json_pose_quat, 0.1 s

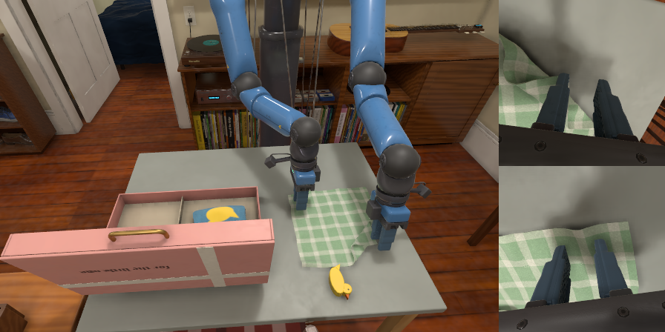R 540 -26 26, 17 0 -99, -99 1 -17, 30. L 688 150 33, 26 0 -97, 97 -1 26, 30. Base. Camera 1067 -193 662, -74 3 -68, 6 100 -2
{"right": {"position": [0.540, -0.026, 0.026], "rotation": [0.060, -0.701, 0.708, -0.061], "gripper": 0.030}, "left": {"position": [0.688, 0.150, 0.033], "rotation": [0.092, 0.704, 0.699, 0.091], "gripper": 0.030}, "base": [0.000, 0.000, 0.000]}

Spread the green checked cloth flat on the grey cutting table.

{"right": {"position": [0.541, -0.026, 0.024]}, "left": {"position": [0.688, 0.150, 0.031], "rotation": [0.091, 0.703, 0.699, 0.090]}}
